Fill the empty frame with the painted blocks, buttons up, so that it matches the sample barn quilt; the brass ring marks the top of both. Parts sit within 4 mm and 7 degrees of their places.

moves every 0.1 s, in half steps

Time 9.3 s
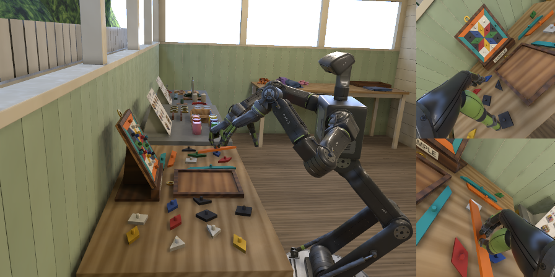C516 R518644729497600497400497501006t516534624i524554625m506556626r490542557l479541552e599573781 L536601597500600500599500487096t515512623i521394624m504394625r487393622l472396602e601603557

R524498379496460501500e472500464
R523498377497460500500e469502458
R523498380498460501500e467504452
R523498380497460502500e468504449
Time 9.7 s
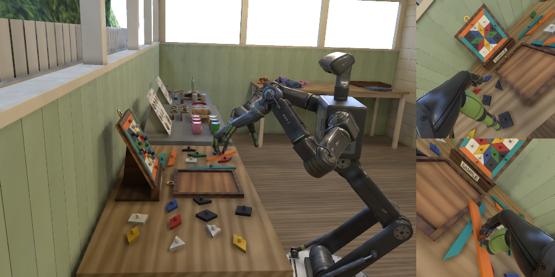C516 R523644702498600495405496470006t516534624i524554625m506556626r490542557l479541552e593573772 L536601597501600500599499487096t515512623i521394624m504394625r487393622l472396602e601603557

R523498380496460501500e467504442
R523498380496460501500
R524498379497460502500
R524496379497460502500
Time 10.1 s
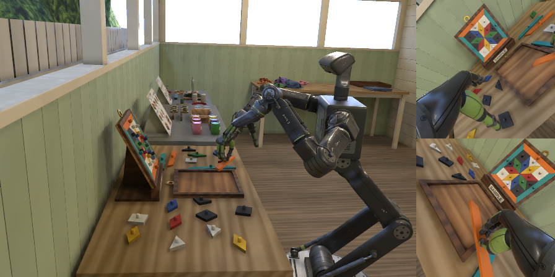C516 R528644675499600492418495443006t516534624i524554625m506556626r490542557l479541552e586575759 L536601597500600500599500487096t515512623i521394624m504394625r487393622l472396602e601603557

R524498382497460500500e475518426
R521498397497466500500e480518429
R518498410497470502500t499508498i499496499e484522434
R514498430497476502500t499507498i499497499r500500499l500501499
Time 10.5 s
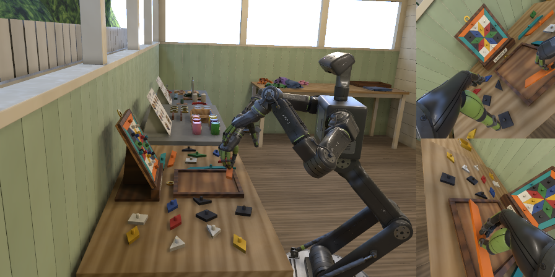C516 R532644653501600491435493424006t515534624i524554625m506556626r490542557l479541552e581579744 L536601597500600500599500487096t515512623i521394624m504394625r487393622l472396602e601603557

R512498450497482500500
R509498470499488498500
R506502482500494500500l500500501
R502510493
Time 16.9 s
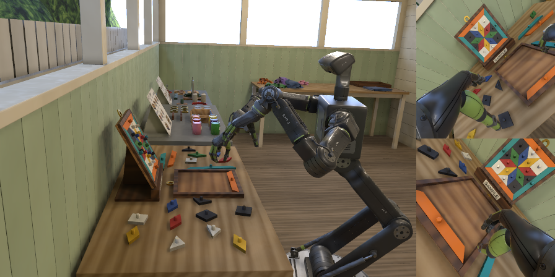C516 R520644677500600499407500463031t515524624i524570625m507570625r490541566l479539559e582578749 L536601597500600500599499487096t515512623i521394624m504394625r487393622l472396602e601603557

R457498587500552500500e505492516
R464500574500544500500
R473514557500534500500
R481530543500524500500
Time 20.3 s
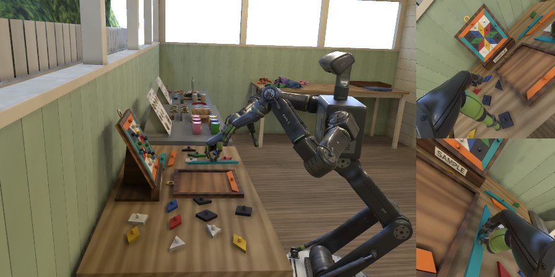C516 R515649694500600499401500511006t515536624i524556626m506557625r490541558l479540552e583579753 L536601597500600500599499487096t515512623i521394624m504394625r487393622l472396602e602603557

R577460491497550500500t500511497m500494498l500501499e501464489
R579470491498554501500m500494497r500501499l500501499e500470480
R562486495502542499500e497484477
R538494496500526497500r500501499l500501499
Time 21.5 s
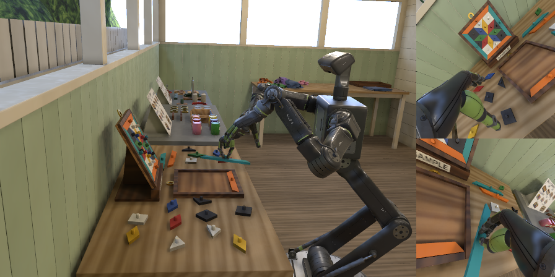C516 R527643684499600498409500541006t515536624i524556625m506557625r490543556l478542551e578573745 L537600589500600499600500491096t515512623i521394624m504394625r487393622l472396602e603603553

B526524553
R496500495502500499500 B530529562
B532531566
B532531566
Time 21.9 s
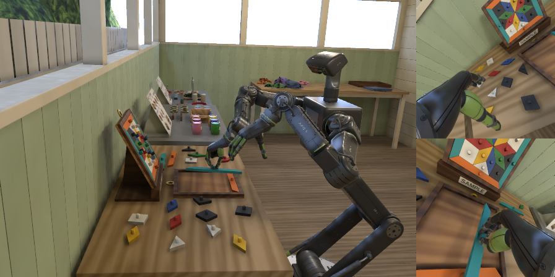C516 R512644646500600499403500523006t515536624i524556625m506557625r490543556l478542551e553573718 L539601555501600500599499510096t515512623i521394624m504394625r487393622l472396602e612603534

B529529561
B525524552
B519517539
B511510523
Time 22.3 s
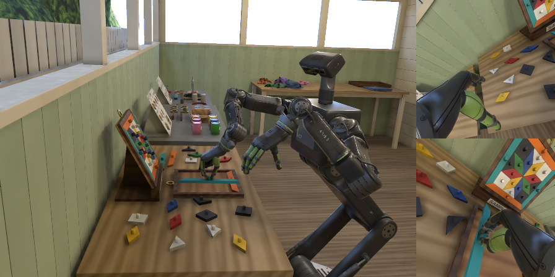C516 R507644617500600500400500509006t515536624i524556625m506557625r490543556l478542551e535573691 L547601530500600500597499524096t515512623i521394624m504394625r487393622l472396602e623603519

hold
hold
hold
hold
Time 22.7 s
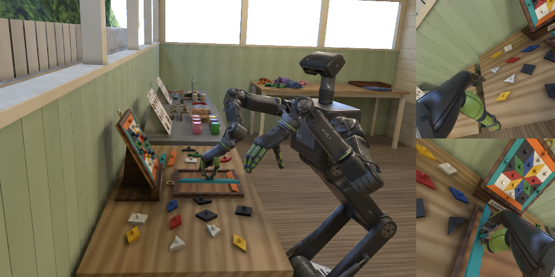C516 R508643617500600499400500509006t515536624i524556625m506557625r490543556l478542551e534573689 L548600531500600500597500525096t515512623i521394624m504394625r487393622l472396602e624603518

hold
hold
hold
hold
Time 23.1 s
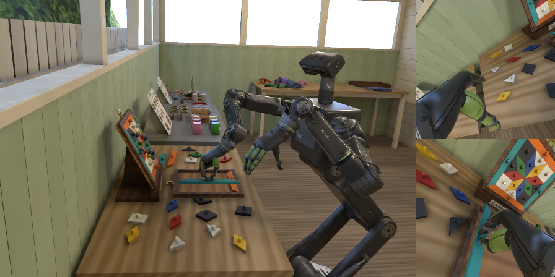C516 R507644616500600499400500509006t515536624i524556625m506557625r490543556l478542551e534573689 L548601530501600500597499525096t515512623i521394624m504394625r487393622l472396602e624603518

R502500506500498510500
R501506504502498519500
R500514503501500514500
R500520503
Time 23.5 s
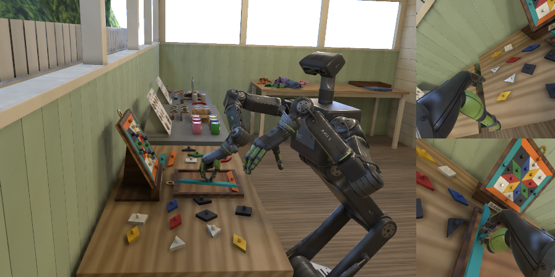C516 R507646617491600500401491508006t515536624i524556625m506557625r490543556l478542551e534574688 L548601530500600500597500525096t515512623i521394624m504394625r487393622l472396602e624603518

R502518503 L501498502
R502510503t501510497m500495498
hold
hold
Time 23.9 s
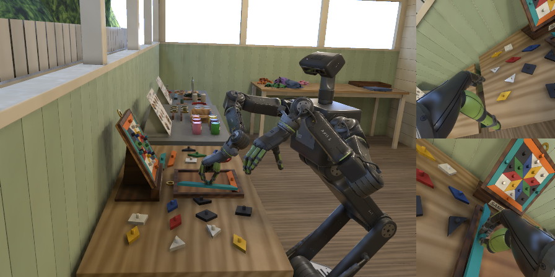C516 R507649617491600500401491508006t515536624i524556625m506557625r490543556l478542551e534576687 L548601530501600500597499525096t515512623i521394624m504394625r487393622l472396602e624603518

R501498502
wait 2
R501498504501498502500
R499500508501496502500
R499500508
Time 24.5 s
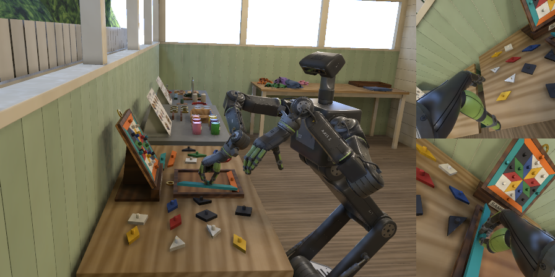C516 R506649617490600501401490506006t515536624i524556625m507557625r490543556l478542551e534576688 L548601530501600500597499525096t515512623i521394624m504394625r487393622l472396602e624603518

R501500507500498500500
R501502504
R501506502
R504510499
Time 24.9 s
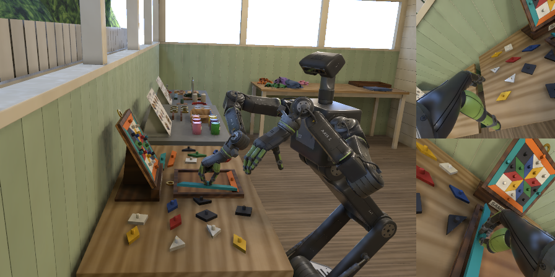C516 R506650618490600501401490506006t515536624i524556625m507557625r490543556l478542551e534576688 L548601530500600500597500525096t515512623i521394624m504394625r487393622l472396602e624603518

R507510499
R510510500
R512510499
R507508499500500497500
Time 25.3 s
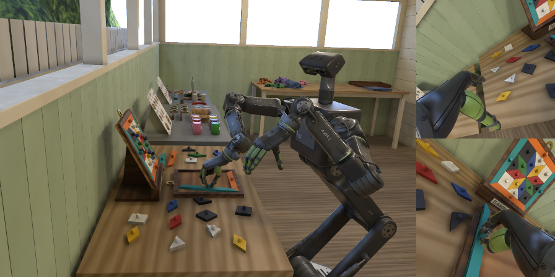C516 R508653617490600501401490506006t515536624i524556625m507557625r490543556l478542551e534578687 L548601530500600500597500525096t515512623i521394624m504394625r487393622l472396602e624603518

R503506500499500493500
R498508501500500490500e500502497
R498510501500500490500
R498508501499500493500
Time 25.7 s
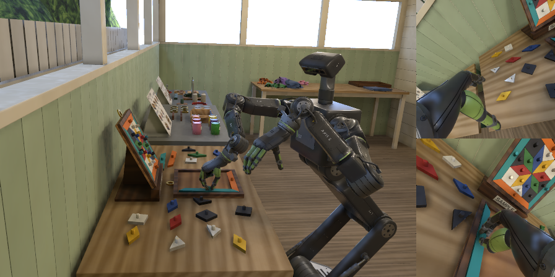C516 R508655617497600501400497506006t515536624i524556625m507557625r490543556l478542551e534579687 L548601530500600500597500525096t515512623i521394624m504394625r487393622l472396602e624603518

R498506501501500494500
hold
R501500502
hold
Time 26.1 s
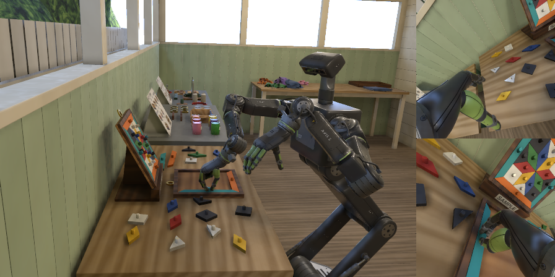C516 R508656617499600501400499506006t515536624i524556625m507557625r490543556l478542551e534580687 L548601530500600500597500525096t515512623i521394624m504394625r487393622l472396602e624603518

hold
Rt500507498i499496499m500496498
Rt500502499i500499499m500499499
Rt500499500i500501500m500501500
Rt500497500i500503500m500503500
Rt500495500i500505500m500505500
Rt500493500i500508500m500507500r500500503l500498504
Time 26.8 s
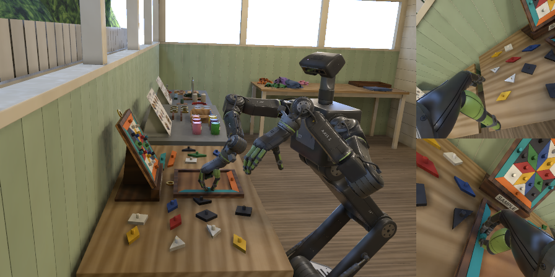C516 R508656617499600501400499506013t515533624i524560625m507562625r490543556l478542551e534580687 L548601530501600500597499525096t515512623i521394624m504394625r487393622l472396602e624603518

Rt500493500i500505500m500505500r500499504l500499503
Rt500494500m500502500r500498507l501498506
Rt501495500r500499504l500500503
Rr500500503l500500503
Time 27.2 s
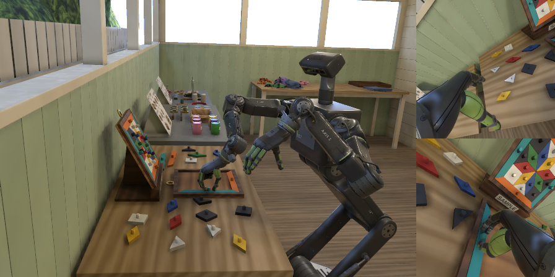C516 R508656617499600501400499506023t515527624i524564625m507565625r490541563l478540557e534580687 L548601530500600500597500525096t515512623i521394624m504394625r487393622l472396602e624603518

Rr500500502l500500502
R501498502t500499501r500500502
Rt500500501r500500502
R501494502t500495500i500506500m500505500r500500502l501500501
R501478502r500499501
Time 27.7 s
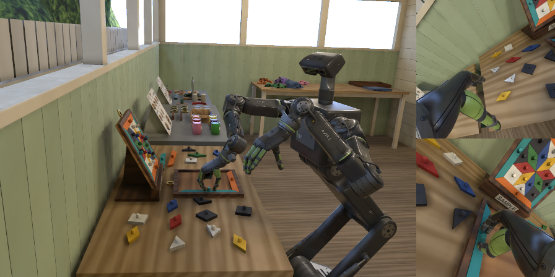C516 R508656617499600501400499506029t515524624i524567625m507568625r490541566l479540559e534580687 L548601530500600500597500525096t515512623i521394624m504394625r487393622l472396602e624603518

R501458504t500497500l500499501
R495450519500498500500t500501500l500499501
R486454537500494500500
R474466561499490498500e498474565
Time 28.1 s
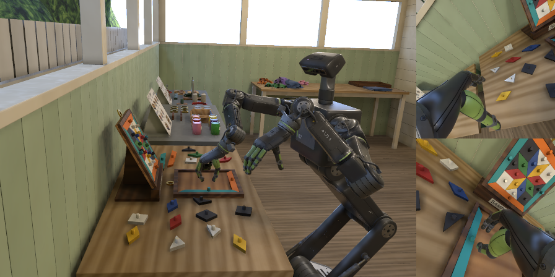C516 R506647620499600501400499504032t515523624i524570625m507570625r490540566l479539560e534575693 L548601530500600500597500525096t515512623i521394624m504394625r487393622l472396602e624603518

R466476580499488498500e501476586
R460486598500488500500e505488600
R456494606500486500500e511498608
R454498610500484500500e520502609
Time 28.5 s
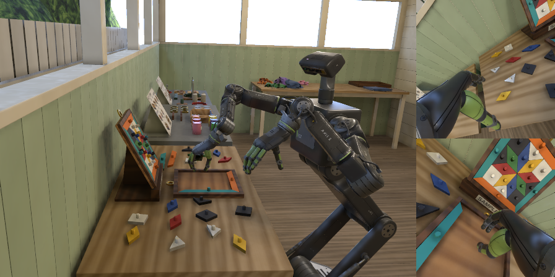C516 R496644643500600501400500492032t515524624i524570625m507570625r490540566l479539560e535571714 L548601530501600500597499525096t515512623i521394624m504394625r487393622l472396602e624603518

R454498610500484500500e527504606
R455498611500484500500e534506601
R454498613499484498500e536506588
R453498611499484498500e540512583
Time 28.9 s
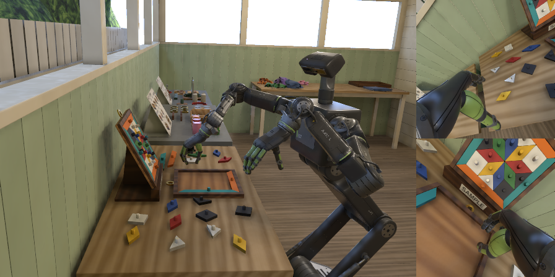C516 R487644664500600500402500481032t515524624i524570625m507570625r490540566l479539560e542572736 L548601530500600500597500525096t515512623i521394624m504394625r487393622l472396602e624603518

R454498610500484500500e540514573
R455500611500486500500e538512562
R455500611500486500500e533512548
R456498609500484500500e529516541
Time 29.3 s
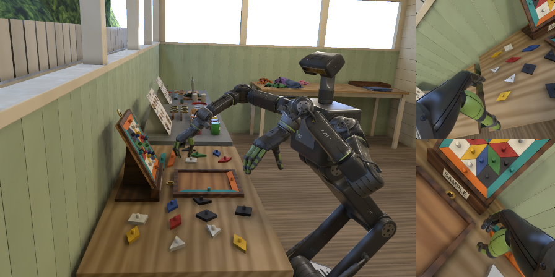C516 R477644688500600499404500470032t515524624i524570625m507570625r490540566l479539560e550575750 L548601530501600500597500525096t515512623i521394624m504394625r487393622l472396602e624603518

R454496610500484500500e526516533 L501498502
R457498610500484500500e517516522
R456498609500484500500
R460498595500484500500
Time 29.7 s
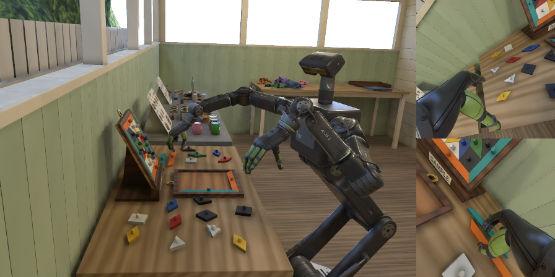C516 R465644714501600498409500458032t515524624i524570625m507570625r490540566l479539560e554579755 L548601530500600500597500525096t515512623i521394624m504394625r487393622l472396602e624603518

R469502583501486502500
R475516563503490500500
R483530546502494499500
R491532530500496500500
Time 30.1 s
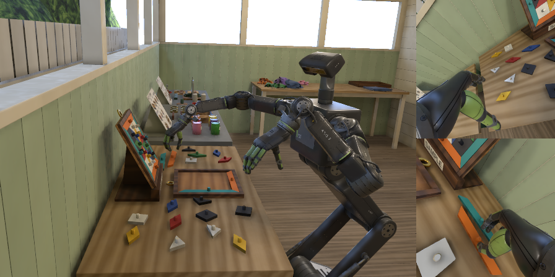C516 R459648727501600498412500452032t515524624i524570625m507570625r490540566l479539560e552585754 L548601530500600500597500525096t515512623i521394624m504394625r487393622l472396602e624603518

R494526518501496502500
R498516507
R501510502
R503502500
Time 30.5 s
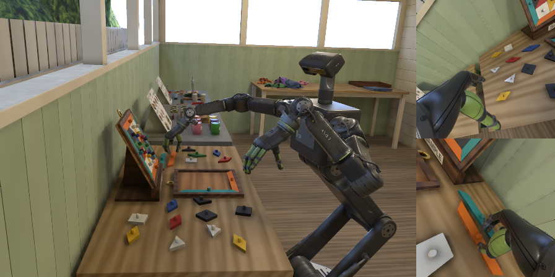C516 R459652728500600499413500451032t515524624i524570625m507570625r490540566l479539560e551588753 L548601530501600500597500525096t515512623i521394624m504394625r487393622l472396602e624603518

hold
hold
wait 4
R503498498
hold
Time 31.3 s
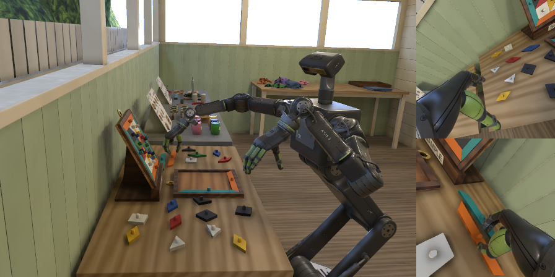C516 R459652728500600499413500451032t515524624i524570625m507570625r490540566l479539560e551588753 L548601530501600500597500525096t515512623i521394624m504394625r487393622l472396602e624603518

hold
hold
R498506497t500505500i500496500m500495500
R495514494498500501500
R498518494t500505500i500496500m500495500
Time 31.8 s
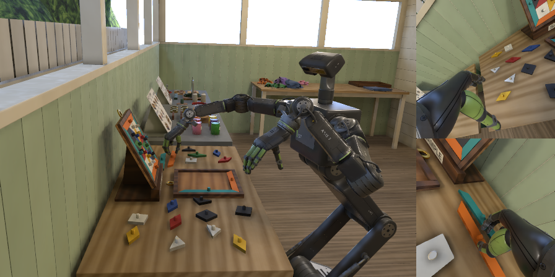C516 R458654728500600499413499451025t515527624i524567625m507567625r490540566l479539560e551589752 L548601530500600500597500525096t515512623i521394624m504394625r487393622l472396602e624603518

R500518497t500504500i500496500m500495500
R503514500t499504500i500496500m500495500
R503506500t499504500i500496500m500494500
Rt500504500i500495500m500494500
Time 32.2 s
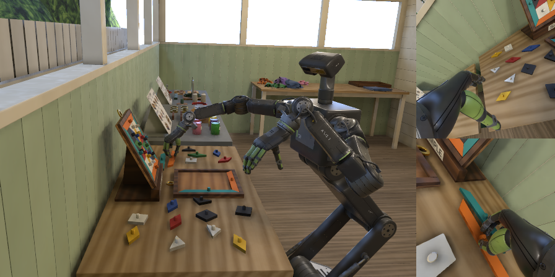C516 R458657727500600498413499451015t515532624i524563625m507560626r490540566l479539560e550591751 L548601530501600500597500525096t515512623i521394624m504394625r487393622l472396602e624603518

Rt500504500i500495500m500494500
Rt500504500i499495500m500494500
Rt500499500i499495500m500500499
Ri500495500
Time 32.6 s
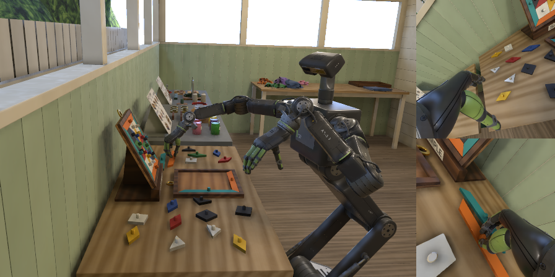C516 R458657727500600498413499451009t515533625i524557625m507557627r490540566l479539560e550591751 L548601530501600500597500525096t515512623i521394624m504394625r487393622l472396602e624603518

Ri500495500
Rt500505499i500500499m499497499
Rt501510498i499499499m499495499r500500499l500501499
Rr500500497l501500497
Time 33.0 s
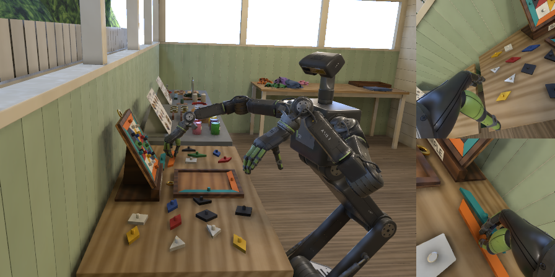C516 R458657727500600498413499451007t515534625i524555625m506557625r490540566l479539560e550591751 L548601530501600500597500525096t515512623i521394624m504394625r487393622l472396602e624603518

Ri499497499l501500497
R502494499t501508498m500495498r500500497l501500497
R502474499r500500497l501500497
R503452498i499496499r500500497e502474506
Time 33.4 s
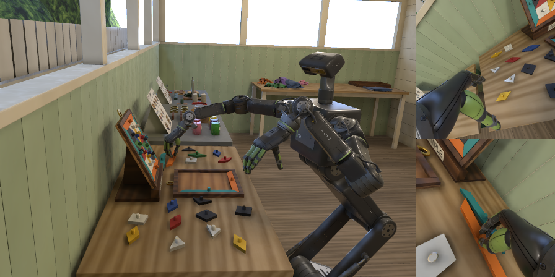C516 R458656727500600498413499451006t515535625i524555625m506557626r490540562l479539556e551590752 L548601530501600500597499525096t515512623i521394624m504394625r487393622l472396602e624603518

R505444483r500500497l500500498e504468505
R510448461e501468502
R515460435503498500500t500508497i499496498r500501498l500501498
R519472414
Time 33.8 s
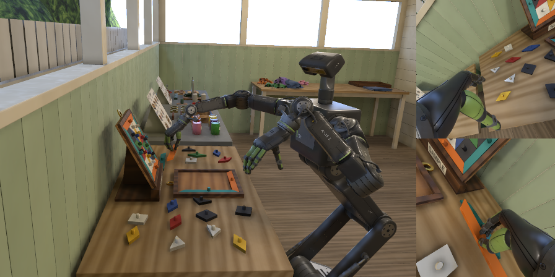C516 R460646719500600499413500450006t515535625i523555625m506557626r491540559l479539553e551583752 L548601530501600500597499525096t515512623i521394624m504394625r487393622l472396602e624603518

R522484396503498500500t500509497m500495497r499501498
R527494385504496499500t500510497m500494497l500501499e479474470
R528496381503496500500r500501499e476470463
R528496381503496500500l500501499
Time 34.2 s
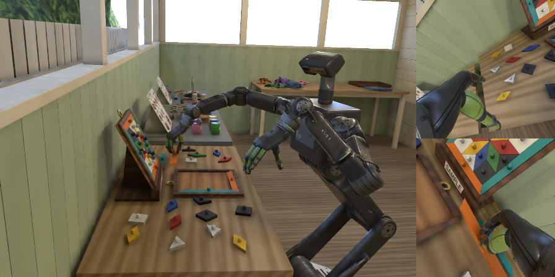C516 R464644698500600502414501449006t515535624i523555625m506556625r490541557l479541552e548578747 L548601530501600500597499525096t515512623i521394624m504394625r487393622l472396602e624603518

R528496381r500501499
R525496383503498500500
R527498382503496500500e467478429
R528498384503496500500r499502499
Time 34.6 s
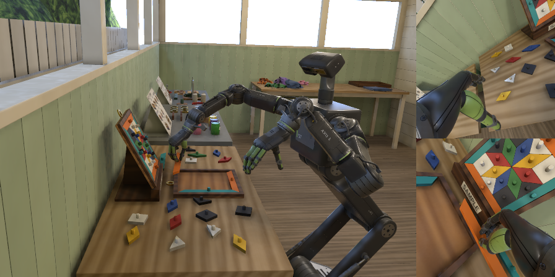C516 R471644669500600505416503446006t515535624i523555625m506556625r490542556l478541551e541573734 L548601530501600500597500525096t515512623i521394624m504394625r487393622l472396602e624603518

R526496398503498500500
R522498414503498500500
R516498434e485492446
R512498450
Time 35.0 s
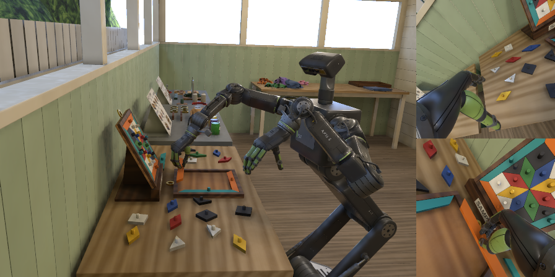C516 R476644650500600508416504445006t515535624i523555625m506556625r489543556l478541551e536571720 L548601530501600500597499525096t515512623i521394624m504394625r487393622l472396602e624603518

R508498468
R506504482
R505512493
R503520500500498500500
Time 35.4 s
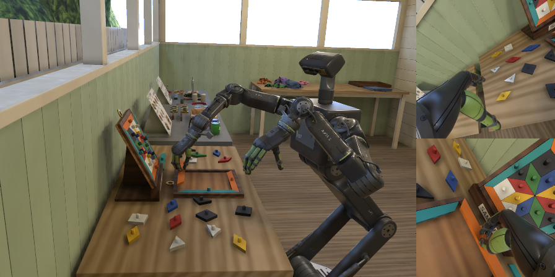C516 R477645644500600507416504445006t515535624i523555625m506556625r489543556l478541551e535571716 L548601530501600500597500525096t515512623i521394624m504394625r487393622l472396602e624603518

R502518503
R500510503
hold
hold
